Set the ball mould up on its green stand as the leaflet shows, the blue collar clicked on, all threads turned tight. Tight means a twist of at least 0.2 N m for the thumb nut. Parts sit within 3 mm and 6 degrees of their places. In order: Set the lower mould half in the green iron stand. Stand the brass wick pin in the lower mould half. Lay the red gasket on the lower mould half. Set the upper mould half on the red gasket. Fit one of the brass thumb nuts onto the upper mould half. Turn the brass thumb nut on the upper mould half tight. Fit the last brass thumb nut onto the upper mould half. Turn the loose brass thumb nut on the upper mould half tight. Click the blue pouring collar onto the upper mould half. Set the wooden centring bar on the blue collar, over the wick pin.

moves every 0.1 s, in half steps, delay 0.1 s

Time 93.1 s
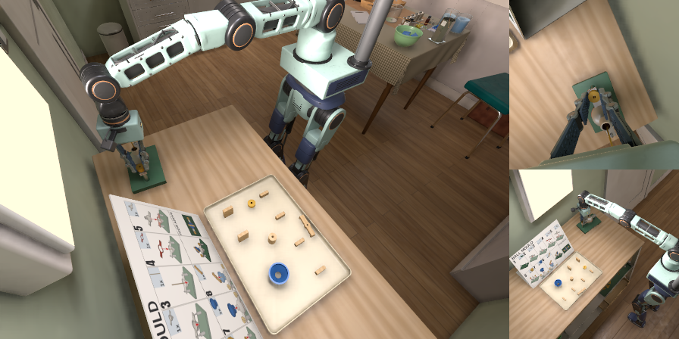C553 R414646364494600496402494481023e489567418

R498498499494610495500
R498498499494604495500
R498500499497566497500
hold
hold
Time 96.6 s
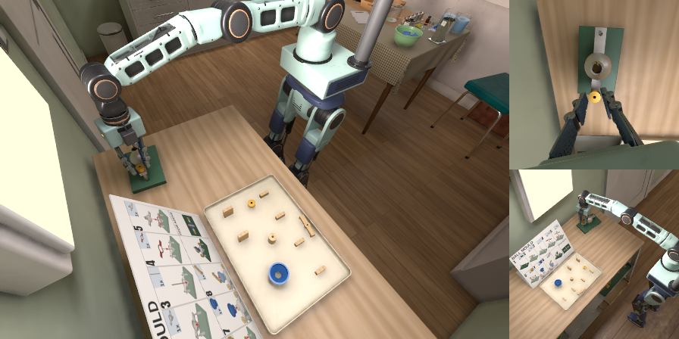C553 R414646364494600496563507577032e487566421

R502500501506388505500
R500500500506390505500
R499500502506396505500
R500502500503434503500
R500500500
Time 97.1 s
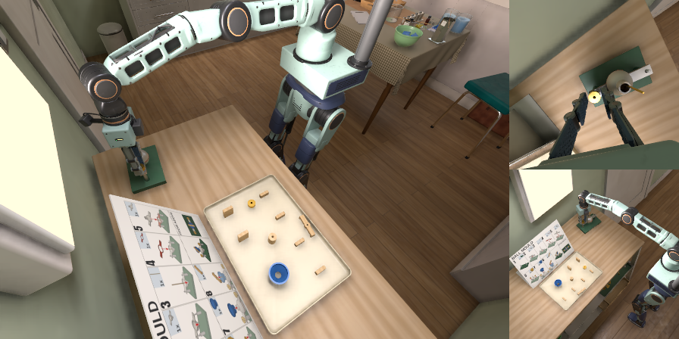C553 R414646364494600496468502595032e486567422

hold
R500500500500500500500
hold
hold
R500500500500504500468
R500500500500516500500
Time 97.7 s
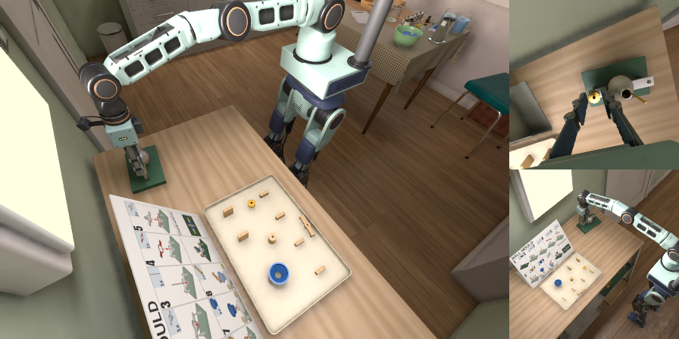C553 R414646364494600496458502591032e486567422

R500500500497552497500
R500500500495588496500
R500500500494608495500
R501500498494612495500
R501500498492612494500
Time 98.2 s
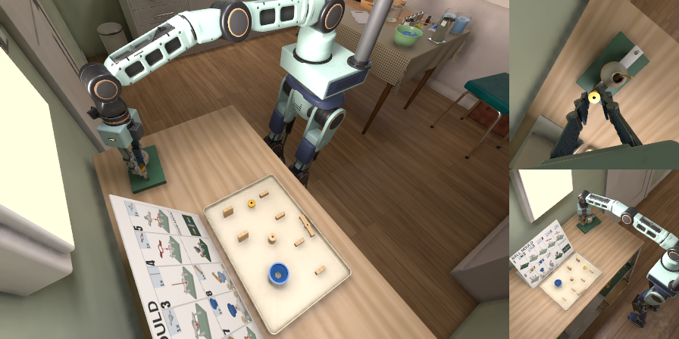C553 R414646364494600496524505597025e486566421

R500500497491612495500
R500500497491612495500
R500500497491612495500
R498500496491610495500
R498500496493612496500
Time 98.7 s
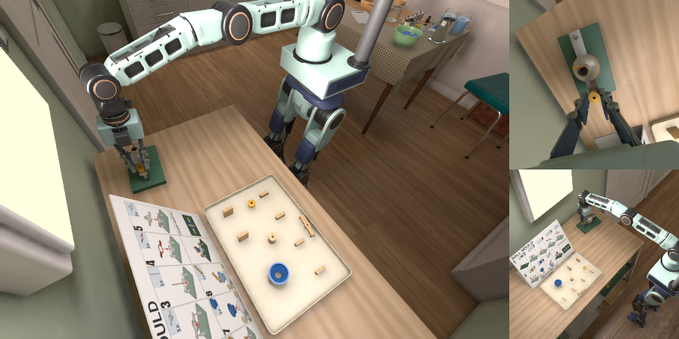C553 R414646365494600496596506528025e487567421

R498498496493612496500
R498498496493612496500
R497498495493610496500
R495498496493610496500
R495500496491612495500
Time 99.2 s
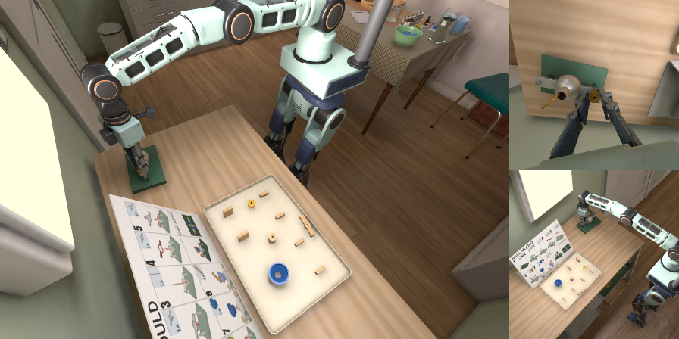C553 R415646364494600496573502432025e488566420

R495500496491612495500
R497500497493612496500
R498500499494612495500
R498500499492612494500
R498500499491610495500
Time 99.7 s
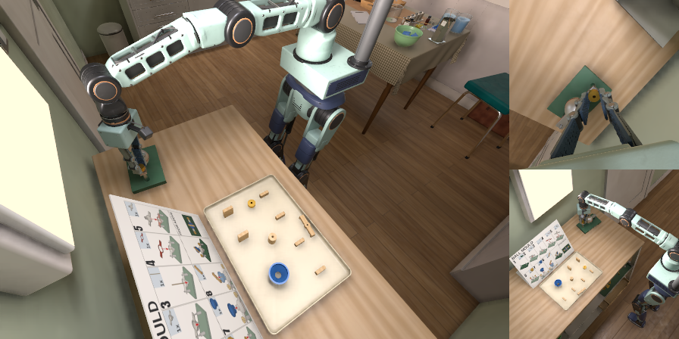C553 R414646364494600497478496403023e489566418

R498500499491612495500
R498500499491612495500
R498500499491612495500
R497500497493612496500
R497500497493612496500
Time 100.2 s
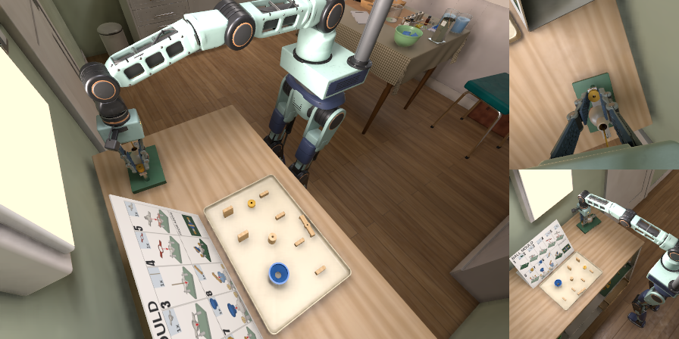C553 R414646364495600496405494470023e489567418

R497500497493612496500
R497500497493610496500
R497500497494604498500
R497500497496566499500
hold
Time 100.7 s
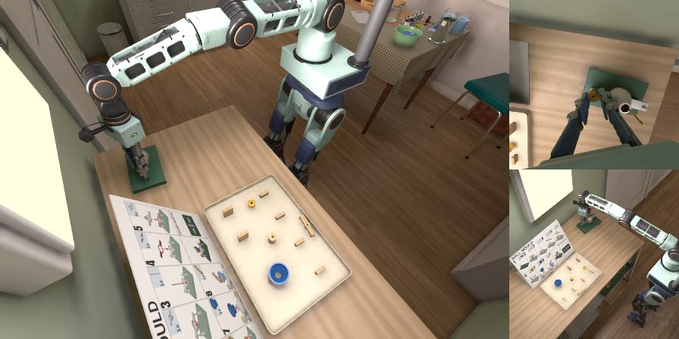C553 R414646364494600496422497562023e490566417

hold
hold
R497498497500496500510
R497498497500484500509
R497500500502448501500
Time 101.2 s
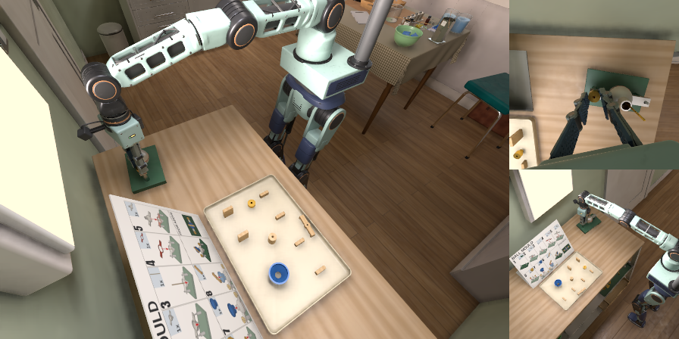C553 R414646364494600496423498564030e490566417

R499502502505410504500
R500502500506392505500
R501500498506388505500
R499498502506388505500
R499498502506388505500
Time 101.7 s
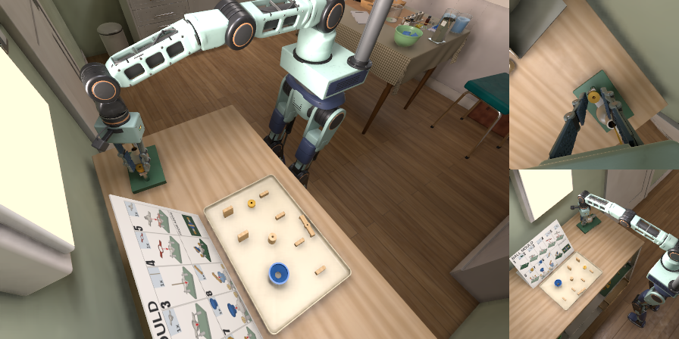C553 R414646364494600496402493483032e489567417

R500502500506390505500
R500502500506390505500
R500500500506390505500
R500500500506388505500
R500500500506388505500
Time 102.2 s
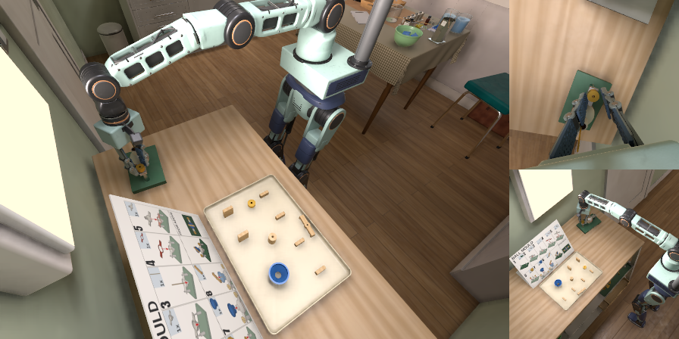C553 R414646364494600496465494407032e489567418

R502500501506388505500
R502500501506390505500
R500498500506390505500
R498498499506388505500
R500500500506388505500
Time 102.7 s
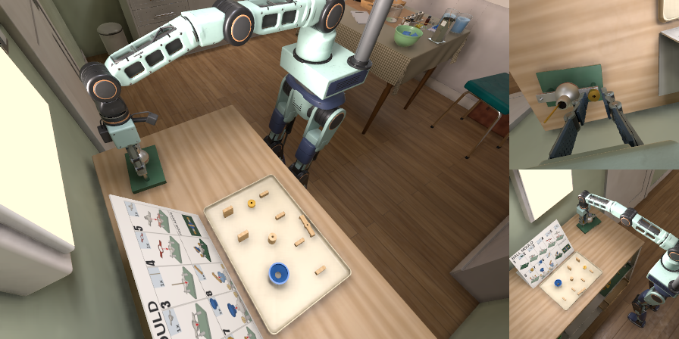C553 R414646364494600496563501422032e488566419

R500502500506388505500
R500500500506388505500
R500500500506390505500
R500500500506388505500
R500500500506388505500
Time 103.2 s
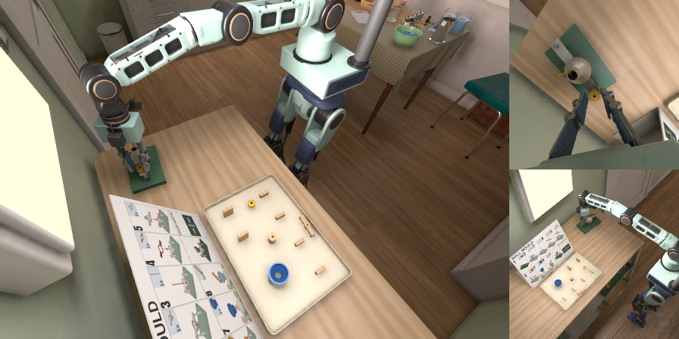C553 R414646364494600496599507515032e487567420

R500500500506388505500
R500500500505388507500
R500500500505390507500
R500500500506388505500
R500500500506388505500
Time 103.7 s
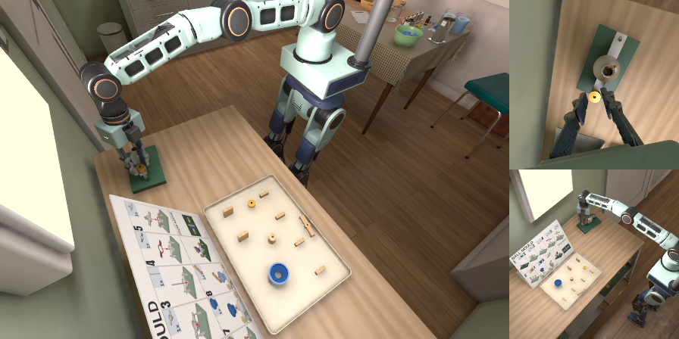C553 R414646364494600495536507593032e487566421

R500500500506390505500
R499498502505396507500
R500502500505434504500
R500500500502476501500
hold
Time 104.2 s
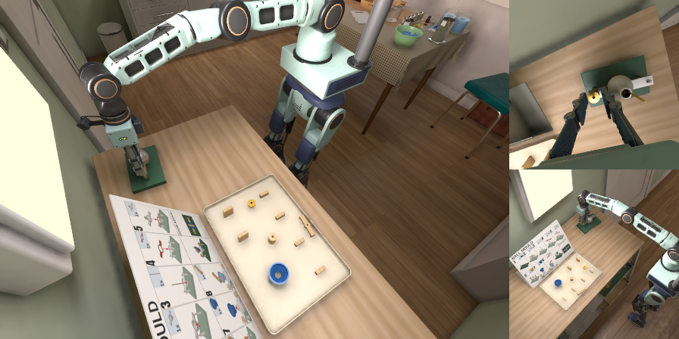C553 R414646364494600496458501591032e486566422

hold
R500500500500506500468
R500500500500516500500
R501500498497548497500
R500500500495582496500
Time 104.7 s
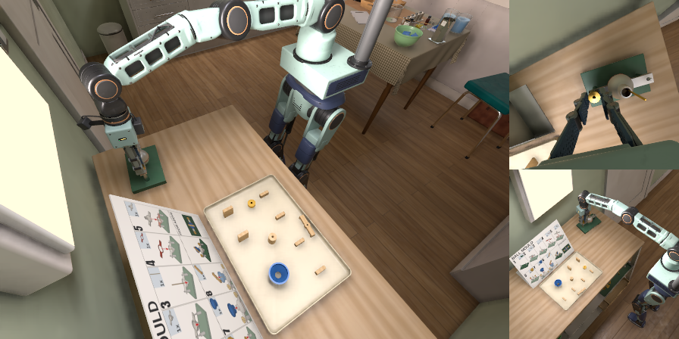C553 R414646364494600496466502594026e486566422

R500500500494600495500
R500500500494604495500
R501500498494602495500
R500500497491602495500
R500500497491604495500
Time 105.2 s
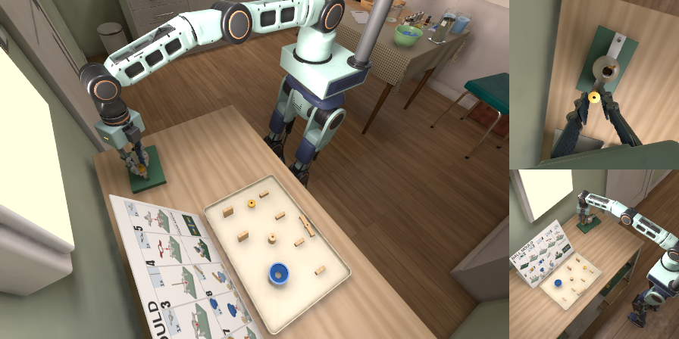C553 R414646364494600497555506584025e487567421

R500500497491604495500
R500500497493604496500
R498500496493602496500
R498500496493602496500
R498500496493604496500
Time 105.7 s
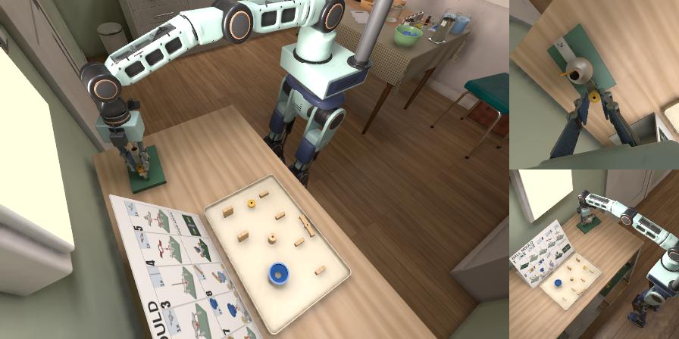C553 R414646365494600496600506503025e487566420

R497500495493604496500
R495500496494602495500
R495500496493602496500
R495500496493604496500
R497500497493602496500
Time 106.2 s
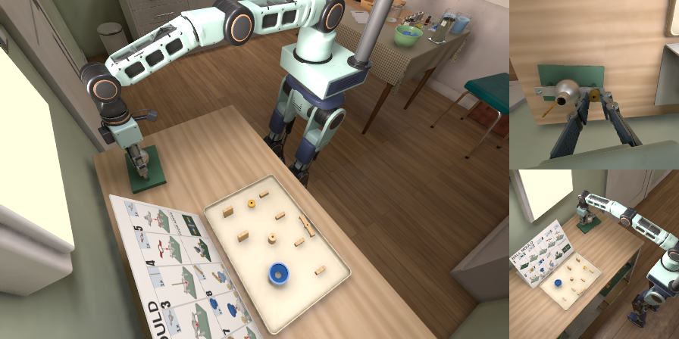C553 R414646364494600496559500420024e488566419

R498500499494604495500
R498500499494604495500
R498500499493602496500
R498500499491602495500
R498500499491600495500
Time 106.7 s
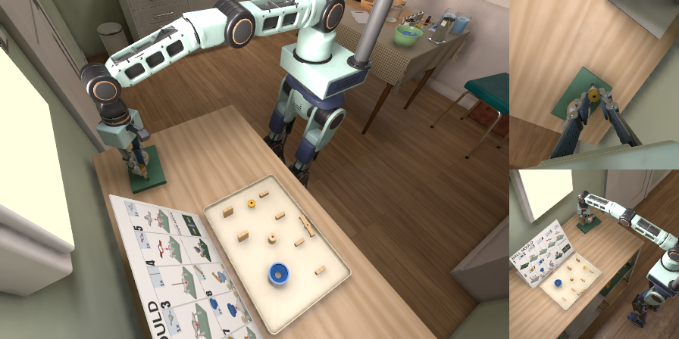C553 R414646364493600497468495405023e489566418

R498500499493592496500
R498500499494580498500
R498500499494564498500
R497500497494550498500
R498500496497528500500
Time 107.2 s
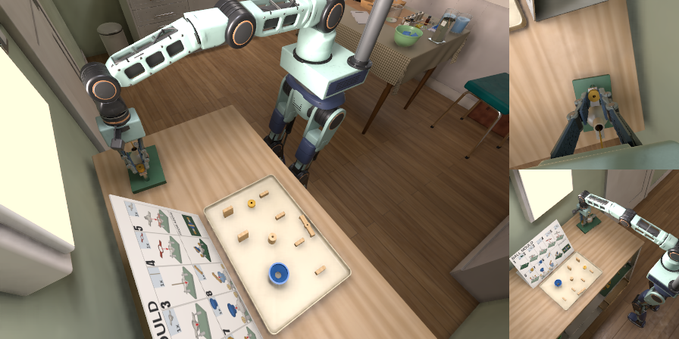C553 R414646364494600496412493452023e489566418

hold
hold
R497500497497526500500
R497500497496548499500
R497500497496548499500
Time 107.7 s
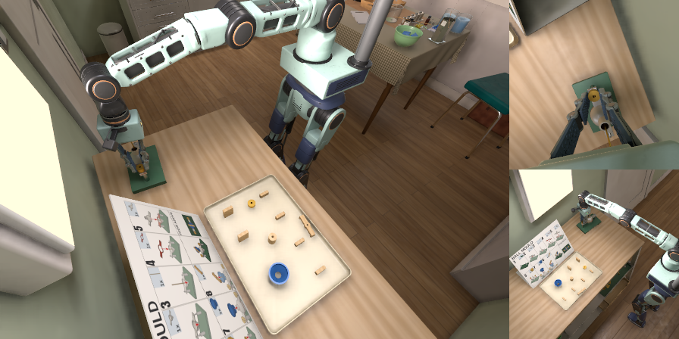C553 R414646364494600496404493471023e489567418

R498500496496536499500
R498500496497520500500
hold
hold
R497500497499518502500
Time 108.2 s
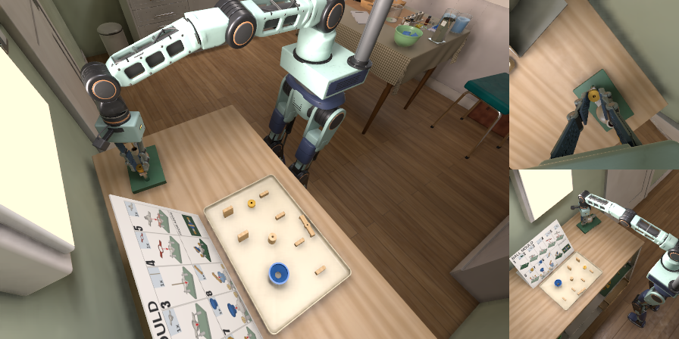C553 R414646364494600496400494493023e490566417

R497500497497536500500
R497500497497536500500
R497500497497528500500
R497500497498518499500
hold
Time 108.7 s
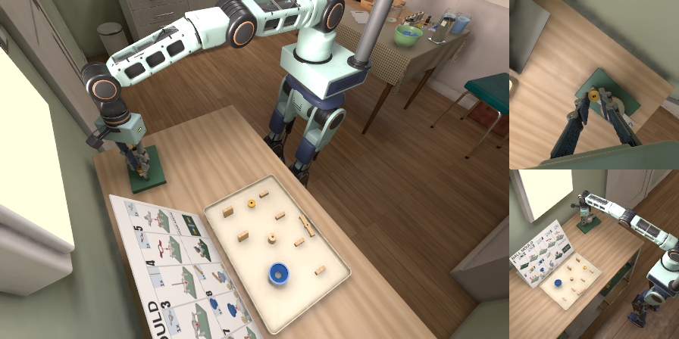C553 R414646364494600496402495517023e490566417

R497500497499502502500
hold
hold
R497500497499522502500
R497500497497542500500
